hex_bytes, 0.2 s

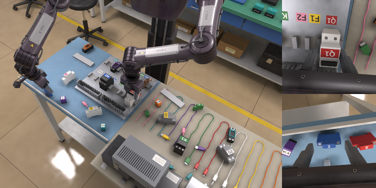R -462 960 754, 13 98 16, -78 0 63, 67. L -8 942 708, 0 100 0, 82 0 -58, 44. Base. Camera 1813, 3 80 60, 100 -4 0

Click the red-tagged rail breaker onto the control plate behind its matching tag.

82B7FE8C88037F880164D80080080080080080089F800800800
